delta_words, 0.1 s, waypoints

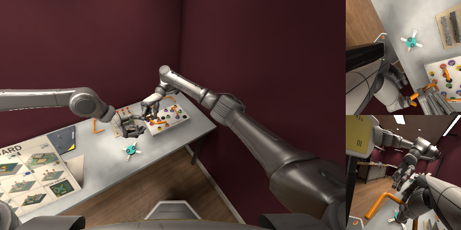R -120 464 389, -11 84 -53, -75 -42 -51, 0, tips 18 41 122, 19 62 123, 7 49 68, -12 47 60. L -144 424 336, 75 41 52, 10 -84 53, 30, tips 15 -28 134, 25 -74 135, 7 -73 136, -11 -43 71. Base. Camera 1456, 0 73 68, 100 0 0

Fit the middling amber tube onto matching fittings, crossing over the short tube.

R left 1t499511496i502490495m500499500r500499500 L right 20 down 12 away 14t500500500m500500500r500499499 B500500500
